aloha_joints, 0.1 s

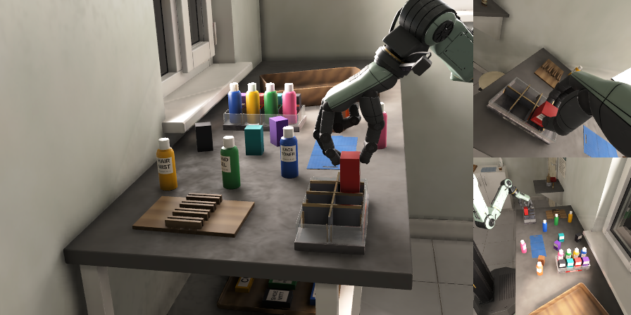R joints -59 -1 118 -33 -97 52, 385 311 126, 0 -1 -100, 100 -6 0, 29, tips 20 31 148, 30 79 150, 8 79 150, -13 52 67. Torso joints 775. Base. Camera 393 1310 482, 18 -92 -34, -98 -17 -6
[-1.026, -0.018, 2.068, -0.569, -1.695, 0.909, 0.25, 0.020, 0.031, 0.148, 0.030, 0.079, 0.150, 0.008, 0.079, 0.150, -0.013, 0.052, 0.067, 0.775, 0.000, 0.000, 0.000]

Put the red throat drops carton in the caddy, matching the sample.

[-1.026, -0.037, 2.020, -0.565, -1.637, 0.945, 0.12, 0.020, 0.041, 0.146, 0.030, 0.074, 0.149, 0.008, 0.074, 0.148, -0.013, 0.052, 0.067, 0.775, 0.000, 0.000, 0.000]
